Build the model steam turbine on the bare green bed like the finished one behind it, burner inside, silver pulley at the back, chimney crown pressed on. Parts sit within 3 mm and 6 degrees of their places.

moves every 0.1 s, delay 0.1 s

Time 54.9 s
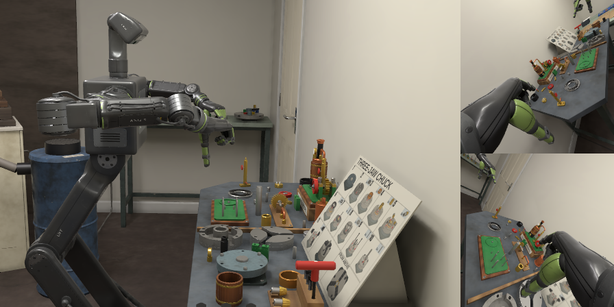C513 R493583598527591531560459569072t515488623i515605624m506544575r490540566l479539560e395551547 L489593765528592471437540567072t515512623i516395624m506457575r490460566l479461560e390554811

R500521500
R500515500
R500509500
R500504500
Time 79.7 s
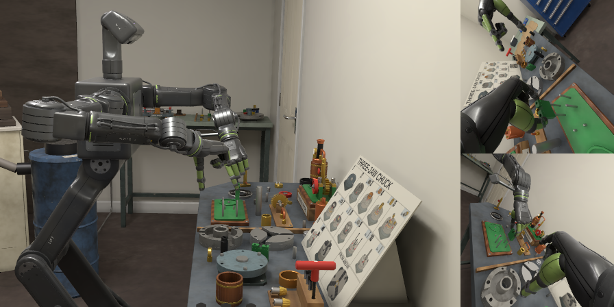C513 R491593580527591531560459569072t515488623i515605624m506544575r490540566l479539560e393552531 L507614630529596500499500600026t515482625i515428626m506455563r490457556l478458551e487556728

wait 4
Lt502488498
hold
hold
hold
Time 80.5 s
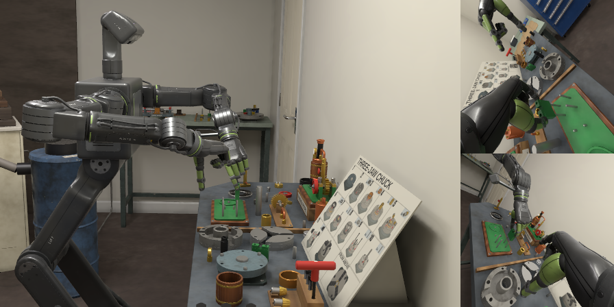C513 R491593580527591531560459569072t515488623i515605624m506544575r490540566l479539560e393552531 L507614630529596500499500600026t516482625i515428626m506455563r490457556l478458551e487556728

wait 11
Lt500489498
hold
hold
hold
hold
hold
hold
hold
L499500501500499500500
L498502500501498500500
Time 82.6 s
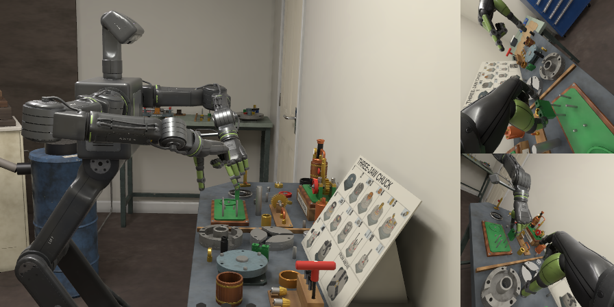C513 R491593580527591531560459569072t515488623i515605624m506544575r490540566l479539560e393552531 L507614630529596500499500600026t515482625i515428626m506455563r490457556l478458551e487556728

L498504500
L499504501
hold
hold
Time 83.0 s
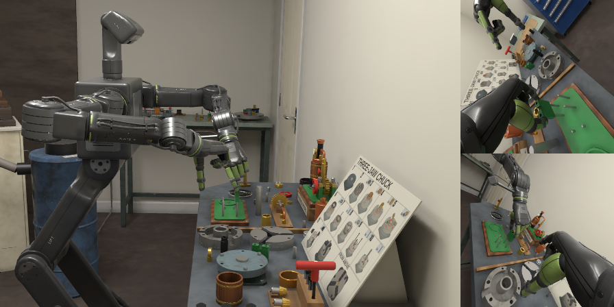C513 R491593580527591531560459569072t515488623i515605624m506544575r490540566l479539560e393552531 L507616630529596501498499600026t515482625i515428626m506455563r490457556l478458551e487557728

L499499501
hold
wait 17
Lt499489498
hold
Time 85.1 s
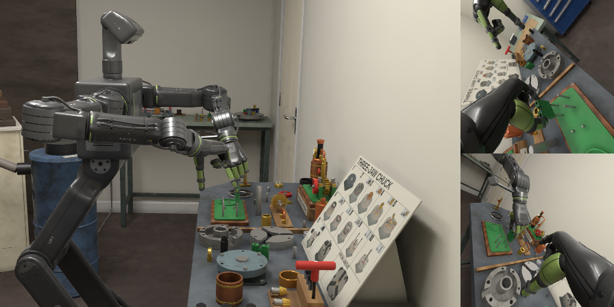C513 R491593580527591531560459569072t515488623i515605624m506544575r490540566l479539560e393552531 L507616630529596501498499600026t515482625i515428626m506455563r490457556l478458551e487557728

hold
hold
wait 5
Lt502489499
hold
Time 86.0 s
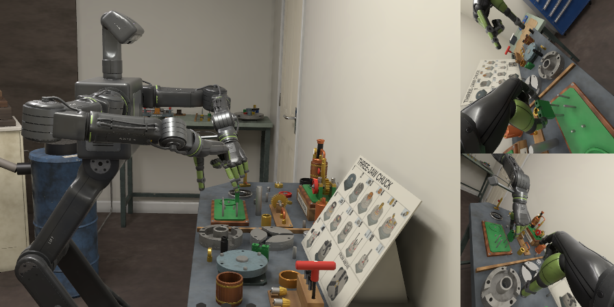C513 R491593580527591531560459569072t515488623i515605624m506544575r490540566l479539560e393552531 L507616630529596501498500600026t514482624i515428626m506455563r490457556l478458551e487557728

L499499501
L499505501
L499512501
L499517501
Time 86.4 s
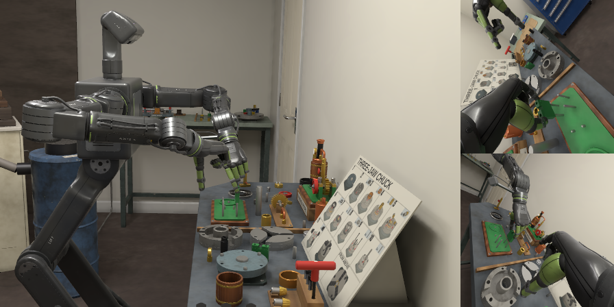C513 R491593580527591531560459569072t515488623i515605624m506544575r490540566l479539560e393552531 L507617630529596501498499600026t515482625i515428626m506455563r490457556l478458551e487557727

L499519501500501500500
L499517501
L499514501
L499510501
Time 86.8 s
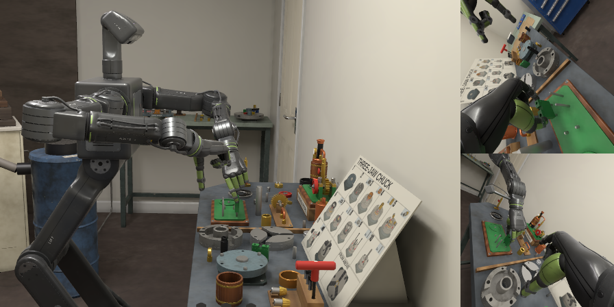C513 R491593580527591531560459569072t515488623i515605624m506544575r490540566l479539560e393552531 L507625630528596501498499600026t515482625i515428626m506455563r490457556l478458551e486562727

L499506501
L499503501
hold
L499500501500500501500
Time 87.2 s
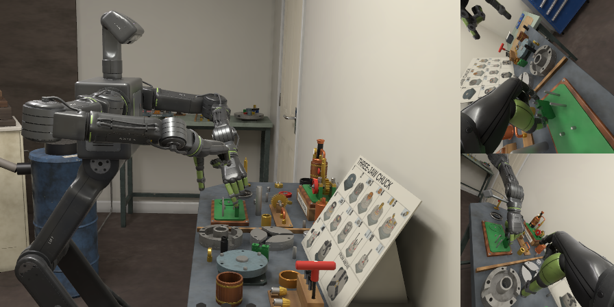C513 R491593580527591531560459569072t515488623i515605624m506544575r490540566l479539560e393552531 L507629630529596501498499600026t515482625i515428626m506455563r490457556l478458551e486565727

hold
L500499501
hold
hold
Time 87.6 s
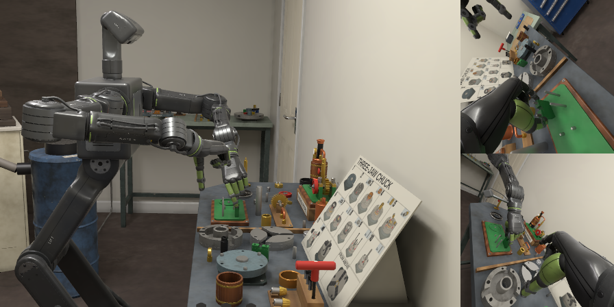C513 R491593580527591531560459569072t515488623i515605624m506544575r490540566l479539560e393552531 L507629630528596501498499600026t515482625i515428626m506455563r490457556l478458551e486565726

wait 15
Lt500494499i500505499
Lt499500500i500501500
Lt500502500i500498500
L499498501t500504500i500496500
L499492501t500507500i500491500m500501503r500501502l500501501
L499485501t500505500m500501506r501503503l501502505e501488501
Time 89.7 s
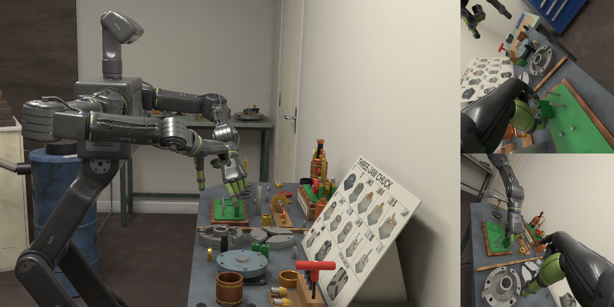C513 R491593580527591531560459569072t515488623i515605624m506544575r490540566l479539560e393552531 L507629630528596501498499600029t515484625i515425626m506455563r490457556l478458551e486565727

L499482501t500502500i500496500r500502506l500501503
L499484501m500500506r500501504l501502505
L498487501m500500505r500500503l501501504
L499491501m500501505r500500502
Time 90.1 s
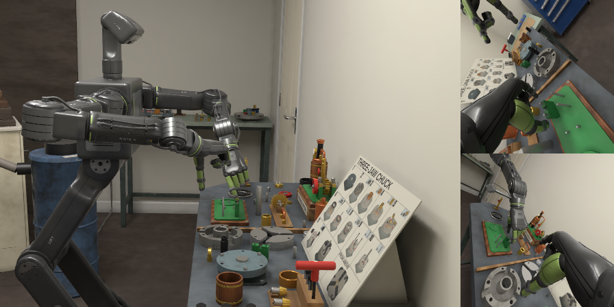C513 R491593580527591531560459569072t515488623i515605624m506544575r490540566l479539560e393552531 L507623630528596501498499600036t515488625i515418626m506456569r490460561l478460555e487560727

L499495501t500499500r500500502l501501502
Lr500500502l500500502
Lm500500501r500500502
Lr500500502
Lr500500502
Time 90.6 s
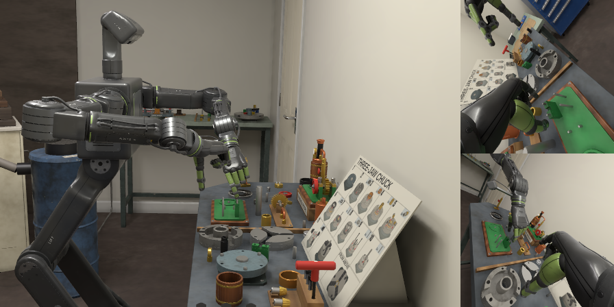C513 R491593580527591531560459569072t515488623i515605624m506544575r490540566l479539560e393552531 L507620630528596501498499600035t515487625i515419626m506457574r490460565l478461560e487559727

hold
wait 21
R500488500500502500500t500505502i500490502 L499488502
R503480498499505501500t500512502i500483502 L498477506499499500500
R510492491497514505500t500511501i500484501 L496474522497497500500
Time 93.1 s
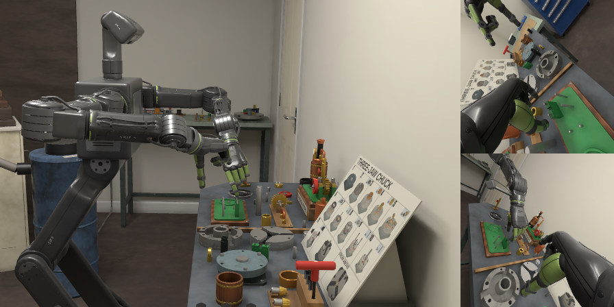C513 R491590580527591530562459567067t515490624i515600625m506544575r490540566l479539560e392552531 L507617630528596501498499600035t515487625i515419626m506457574r490460566l479461560e487558728

R519511484495523508500t500512500i500489500 L494479538495494501500
R522521482495526508500t500509500i500496500 L494486546495493502500
R522523483495526507500t500507500i500499500 L494491546495493502500
R522525482495526508500t500507501i500490500m500500499r500500499l500500499 L494492546495493501500e481498548
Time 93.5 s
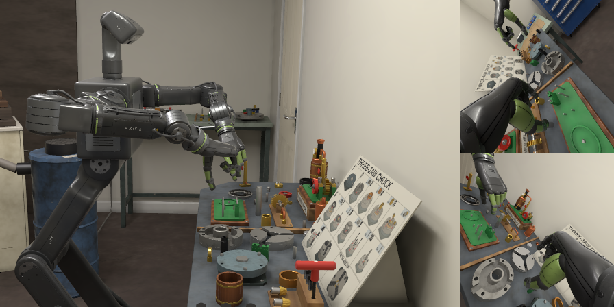C513 R499596573525596516584471546045t515505625i515586626m506544575r490540566l479539560e396548530 L504610646526596497490506599035t515487625i515419626m506457574r490460566l479461560e483555743

R523526480496526508500t500503500i500497500m500500499r500501500l500501500 L493492547495493501500e477498548
R524526478497528509500t500502500m501500500r500500501 L493492548494493502500e471500550
R526527477498530509500m500500501r500500501 L492492551494492502500e465501550
R526528478499530510500t500498500i500500499 L492491554494492502500e458500550
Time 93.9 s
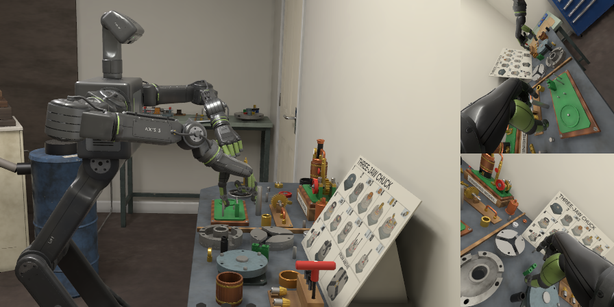C513 R510607564515599504598484511039t515509625i515582626m507544574r490540566l479540560e407551529 L501607665526596491479515597035t515487625i515419626m506457574r490460566l479461560e472555764

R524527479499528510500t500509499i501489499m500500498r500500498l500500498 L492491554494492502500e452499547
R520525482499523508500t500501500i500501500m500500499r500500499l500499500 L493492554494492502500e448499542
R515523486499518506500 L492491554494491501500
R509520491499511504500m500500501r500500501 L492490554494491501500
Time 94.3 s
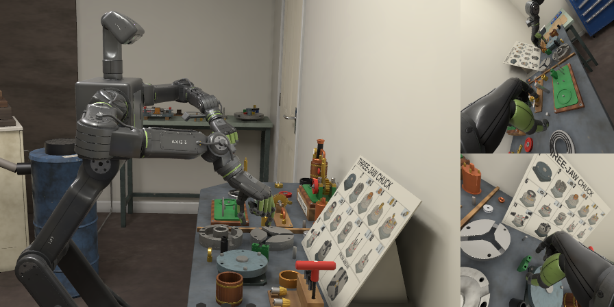C513 R519619555503600501596497474034t515513625i515579625m506544573r490540565l478539559e422561530 L497603688525596485467523592035t515487625i515419626m506457574r490460566l479461560e451555784

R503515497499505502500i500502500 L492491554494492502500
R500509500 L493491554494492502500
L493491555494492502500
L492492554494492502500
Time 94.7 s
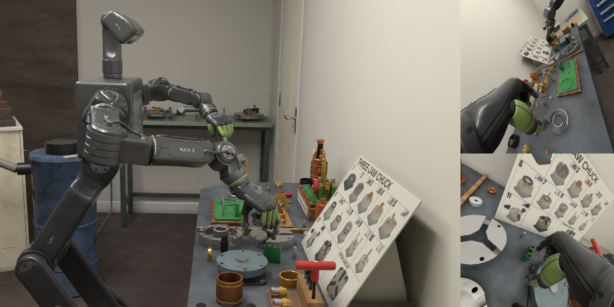C513 R521625554501600500594499467039t515510625i515583625m506544574r490540566l478539560e427565531 L494599710525594479455531584035t515487625i515419626m506457574r490460566l479461560e425556796

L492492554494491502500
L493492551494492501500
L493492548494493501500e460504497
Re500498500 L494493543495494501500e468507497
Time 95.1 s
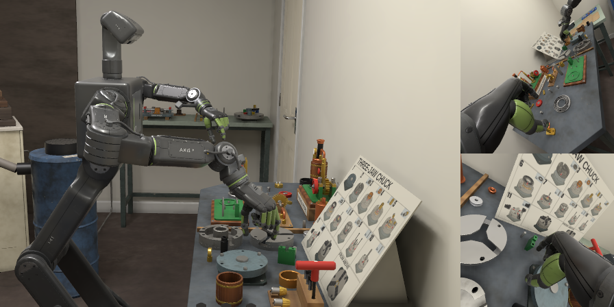C513 R521625554501600500594499467039t515510625i515583625m506544574r490540566l478539560e427565532 L490596733527593473445537575035t515487625i515419626m506457574r490460566l479461560e401556797

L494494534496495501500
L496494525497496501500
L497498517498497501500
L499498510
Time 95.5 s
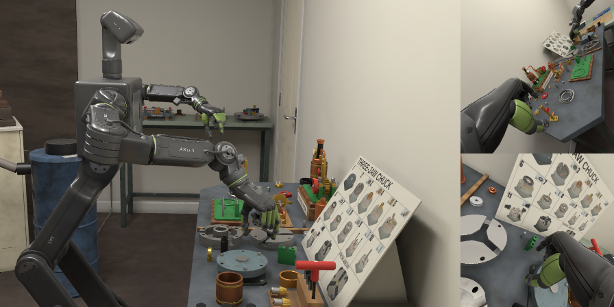C513 R521625554501600500594499467039t515510625i515583625m506544574r490540566l478539560e427564532 L488594746527591470439541568035t515487625i515419626m506457574r490460566l479461560e390558795

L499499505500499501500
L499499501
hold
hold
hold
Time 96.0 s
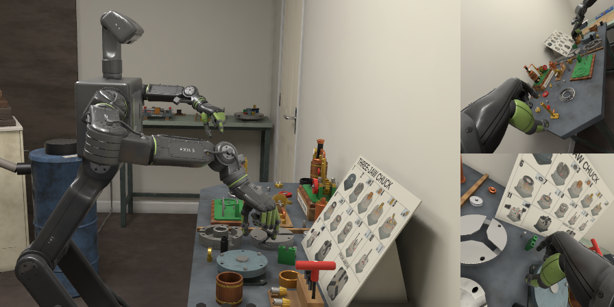C513 R521625554501600500594499467039t515510625i515583625m506544574r490540566l478539560e427564532 L488594748527591470438541567035t515487625i515419626m506457574r490460566l479461560e389558795

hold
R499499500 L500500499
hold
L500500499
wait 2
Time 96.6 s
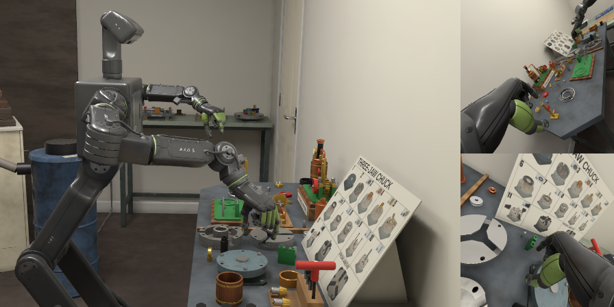C513 R521625554501600500594499467039t515510625i515583625m506544574r490540566l478539560e427564531 L488594747527591470438541567035t515487625i515419626m506457574r490460566l479461560e389558795

R502489499
R508480498
R523486495
R536498493
